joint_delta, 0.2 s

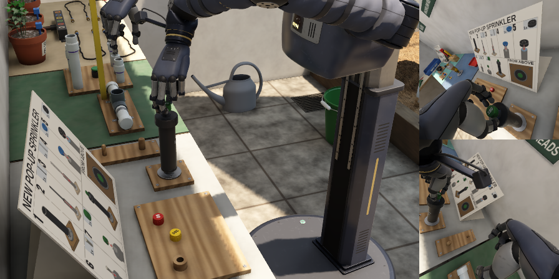R joints 116 60 -109 114 88 -54 27, 527 -207 1056, 0 0 -100, 87 50 0, 40, tips 15 9 125, 15 84 125, 7 44 74, -10 40 66, -21 39 59. L joints 113 5 -115 98 84 -92 137, 509 19 986, 0 -1 -100, -67 -74 0, 29, tips 15 -25 124, 24 -69 125, 7 -69 125, -10 -40 66, -21 -40 59. Torso joints 681. Base. Camera 880 1049 1546, -36 -78 -52, -90 43 -1

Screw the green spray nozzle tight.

R500499500499500500500501t500500500i500500500m500500500r500500500l500500500 L469445505368623402660499t500500500m500500500r500500500l500500500 B500500500
